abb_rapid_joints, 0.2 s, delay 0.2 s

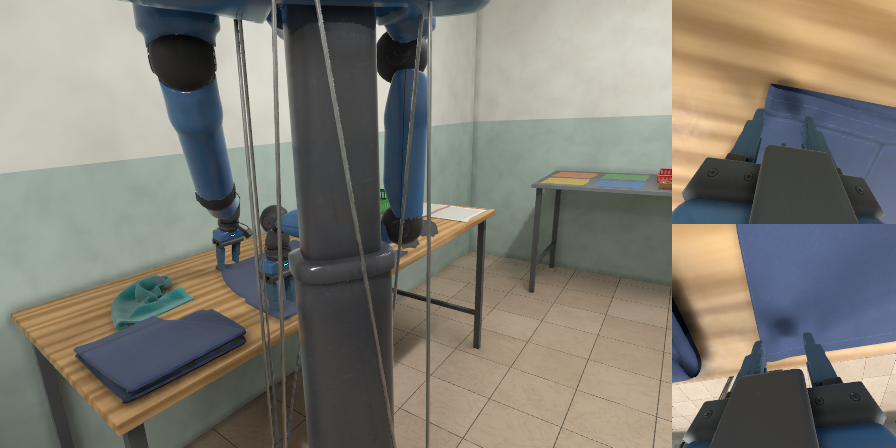R joints -57 -6 103 0 -97 25, 255 54 37, 0 0 -100, 53 -85 0, 50. L joints -7 33 48 -8 -74 42, 650 172 37, 16 11 -98, 54 -84 -1, 50. Torso joints 757. Base. Camera -744 199 505, 92 -28 -26, -31 -95 -5
T_ROB_R: MoveAbsJ [-57.0,-5.7,103.1,0.1,-97.4,24.7], vmax, fine, tool0;
T_ROB_R: g_MoveTo 50.1;
T_ROB_L: MoveAbsJ [-7.2,33.4,48.4,-7.5,-73.7,41.5], vmax, fine, tool0;
T_ROB_L: g_MoveTo 49.9;
Set_torso [756.7];
Set_base [0.0,0.0,0.0];

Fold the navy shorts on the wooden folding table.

T_ROB_R: MoveAbsJ [-57.5,-5.4,99.6,0.1,-94.1,25.2], vmax, fine, tool0;
T_ROB_L: MoveAbsJ [-7.1,34.4,43.8,-7.7,-70.0,41.9], vmax, fine, tool0;
